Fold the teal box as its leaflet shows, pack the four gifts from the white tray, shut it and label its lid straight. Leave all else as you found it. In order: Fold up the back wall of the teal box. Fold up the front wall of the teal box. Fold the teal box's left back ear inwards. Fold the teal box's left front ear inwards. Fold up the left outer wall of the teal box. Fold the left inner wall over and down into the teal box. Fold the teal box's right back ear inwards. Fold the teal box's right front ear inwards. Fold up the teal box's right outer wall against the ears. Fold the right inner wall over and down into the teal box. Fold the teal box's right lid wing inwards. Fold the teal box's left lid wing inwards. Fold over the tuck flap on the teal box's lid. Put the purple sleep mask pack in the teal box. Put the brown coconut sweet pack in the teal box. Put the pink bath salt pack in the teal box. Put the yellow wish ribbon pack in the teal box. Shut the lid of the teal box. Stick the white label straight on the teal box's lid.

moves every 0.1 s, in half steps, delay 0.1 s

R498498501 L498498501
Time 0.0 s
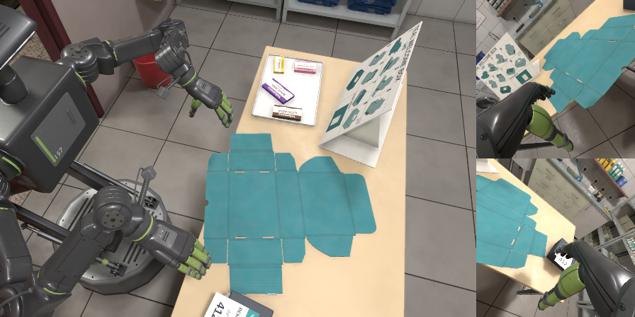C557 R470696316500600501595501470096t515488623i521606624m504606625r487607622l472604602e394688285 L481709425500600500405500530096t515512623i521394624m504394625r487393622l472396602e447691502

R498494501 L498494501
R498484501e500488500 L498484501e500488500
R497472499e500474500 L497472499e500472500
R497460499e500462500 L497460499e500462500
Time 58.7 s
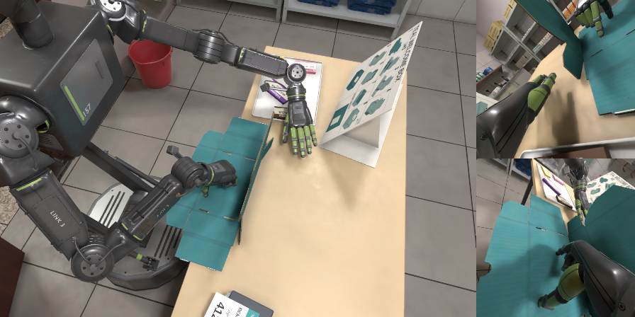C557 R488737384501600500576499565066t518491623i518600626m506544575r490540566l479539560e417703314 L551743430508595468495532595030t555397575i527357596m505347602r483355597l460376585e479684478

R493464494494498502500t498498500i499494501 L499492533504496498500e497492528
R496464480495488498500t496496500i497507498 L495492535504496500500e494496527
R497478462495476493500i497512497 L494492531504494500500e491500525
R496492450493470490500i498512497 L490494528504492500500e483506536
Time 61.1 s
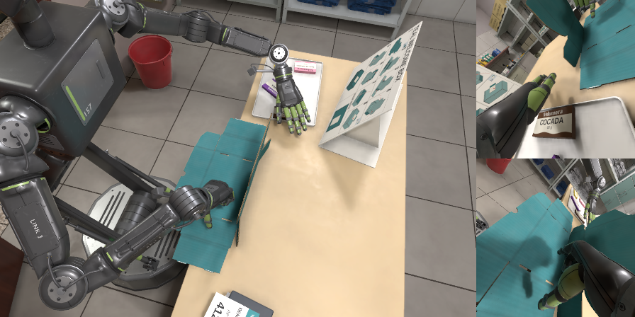C557 R487729360517598492537501593072t515488623i515605624m506544575r490540566l479539560e412689297 L545739449512597478478524595030t555397575i527357596m505347602r483355597l460376585e466684503

Ri506501500m499514535
Ri507500500m500545546
Ri505500500m501558533
Rm501541515
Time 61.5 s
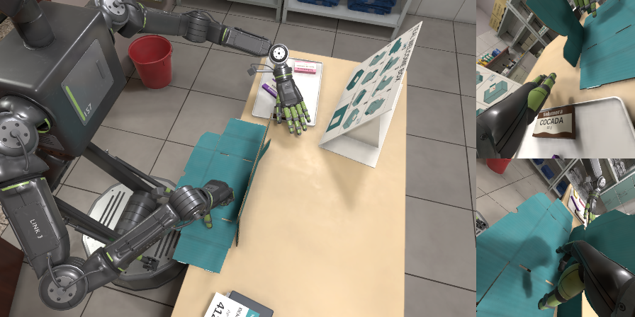C557 R487729360517598492537501593091t515488623i523605624m505583624r490540566l479539560e412689297 L545739449512597478478524595030t555397575i527357596m505347602r483355597l460376585e466684503

Rm501524501
hold
hold
hold
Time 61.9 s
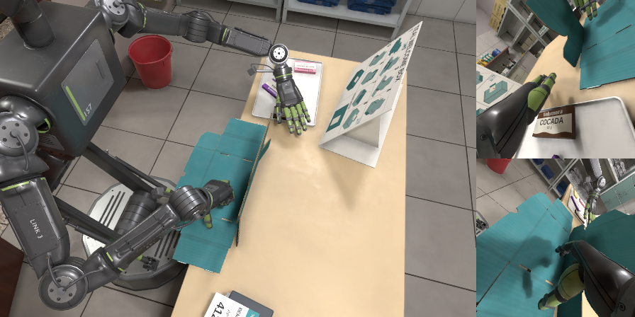C557 R487729360517598492537501593096t515488623i523606624m506606625r490540566l479539560e412689297 L545739449512597478478524595030t555397575i527357596m505347602r483355597l460376585e466684503

hold
B493501499
B479504496
B464507492
R486492504 B455508490
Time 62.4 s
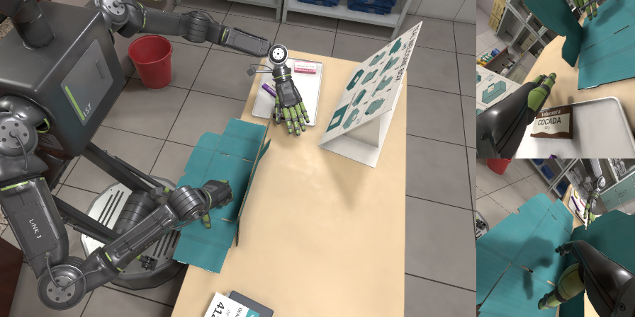C557 R483730361516598492537501593096t515488623i523606624m506607625r490540566l479539560e403689300 L541740449511597479479523595030t555397575i527357596m505347602r483355597l460376585e460684507

B454508490
B461507492
B476504495
hold
